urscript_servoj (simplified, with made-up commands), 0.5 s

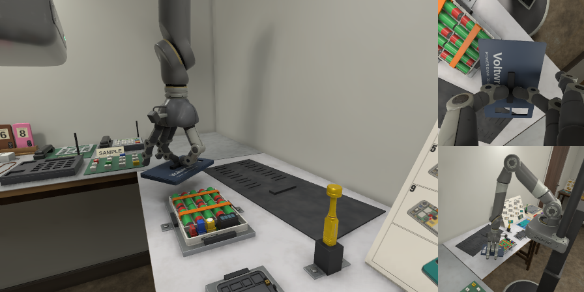R joints -15 48 12 130 -68 9 -35, 384 181 78, -2 4 -100, -52 85 4, 7, tips 0 -16 158, 30 97 175, 0 13 160, -30 104 173. Torso joints 973. Camera 184 -407 270, 47 85 -24, 87 -49 -3
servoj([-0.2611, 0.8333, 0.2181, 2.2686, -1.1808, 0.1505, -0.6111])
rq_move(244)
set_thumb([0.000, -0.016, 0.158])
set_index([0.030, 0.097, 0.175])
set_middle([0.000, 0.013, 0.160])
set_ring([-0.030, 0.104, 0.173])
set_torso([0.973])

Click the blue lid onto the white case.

servoj([-0.3150, 0.8010, -0.0511, 2.3891, -0.7006, -0.1050, -0.0543])
rq_move(255)
set_thumb([0.000, -0.012, 0.156])
set_index([0.030, 0.095, 0.176])
set_middle([0.000, 0.006, 0.156])
set_ring([-0.030, 0.109, 0.170])
